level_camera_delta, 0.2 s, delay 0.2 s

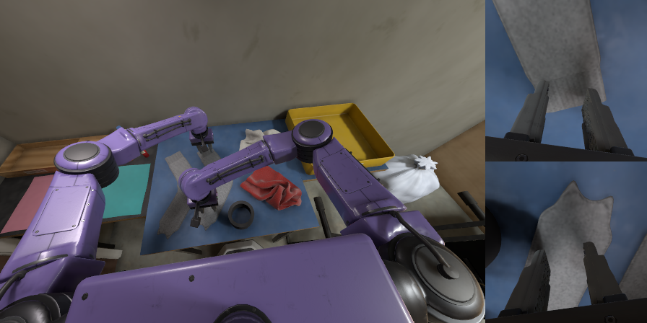R -133 632 181, 1 100 -5, -99 0 -15, 38. L -177 633 465, -1 100 5, -99 0 -14, 38. Base. Head -8 58. Camera 673, 0 85 53, 100 0 0

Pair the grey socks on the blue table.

R498518500500500500500 L497519500500500500500 B500500500
